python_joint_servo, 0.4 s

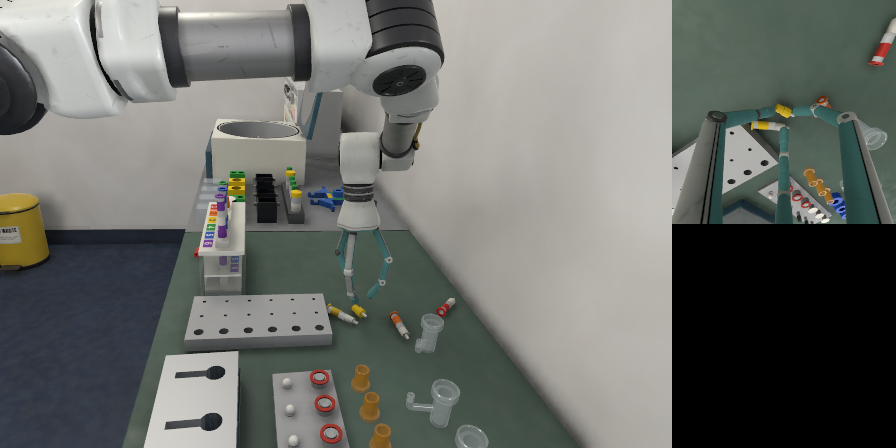R joints 16 101 -52 85 -81 62 -41, 281 -665 47, -14 -7 -99, -87 -46 16, 32, tips 0 -22 199, 19 11 200, -19 11 200. Torso joints 401. Base. Camera -460 -444 541, 89 -19 -40, -18 -98 8
arm.servo_j([0.284, 1.760, -0.915, 1.477, -1.415, 1.082, -0.707])
arm.gripper.move(0.032)
arm.move_thumb(0.000, -0.022, 0.199)
arm.move_index(0.019, 0.011, 0.200)
arm.move_middle(-0.019, 0.011, 0.200)
torso.move(0.401)
base.move(0.000, 0.000, 0.000)

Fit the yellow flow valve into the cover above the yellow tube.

arm.servo_j([0.274, 1.729, -0.918, 1.459, -1.433, 1.067, -0.699])
arm.gripper.move(0.031)
arm.move_thumb(0.000, -0.021, 0.199)
arm.move_index(0.020, 0.011, 0.200)
